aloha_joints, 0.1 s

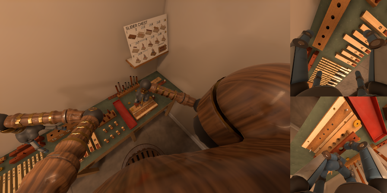R joints 72 44 -104 120 36 -92 35, 566 -213 913, 21 4 -98, 95 22 21, 0, tips 0 16 154, 38 0 180, 0 -24 114, -37 -1 180. L joints -22 50 84 107 -52 -105 12, 537 541 980, 0 0 -100, 0 -100 0, 195, tips 0 110 179, 110 0 179, 0 -110 179, -110 0 179. Torso joints 484. Base. Head -25 56. Camera 101 -31 1716, 50 -24 -83, -42 -91 0
[-0.376, 0.879, 1.468, 1.870, -0.916, -1.838, 0.204, 1.00, 0.000, 0.110, 0.179, 0.110, 0.000, 0.179, 0.000, -0.110, 0.179, -0.110, 0.000, 0.179, 1.254, 0.762, -1.817, 2.094, 0.627, -1.614, 0.612, 0.00, 0.000, 0.016, 0.154, 0.038, 0.000, 0.180, 0.000, -0.024, 0.114, -0.037, -0.001, 0.180, 0.484, 0.000, 0.000, 0.000, -0.438, 0.980]

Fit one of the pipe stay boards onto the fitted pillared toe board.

[-0.376, 0.879, 1.468, 1.870, -0.916, -1.838, 0.204, 1.00, 0.000, 0.110, 0.179, 0.110, 0.000, 0.179, 0.000, -0.110, 0.179, -0.110, 0.000, 0.179, 1.244, 0.761, -1.816, 2.085, 0.623, -1.617, 0.614, 0.00, 0.000, 0.020, 0.150, 0.022, 0.000, 0.173, 0.000, -0.026, 0.113, -0.020, -0.001, 0.173, 0.484, 0.000, 0.000, 0.000, -0.435, 0.980]
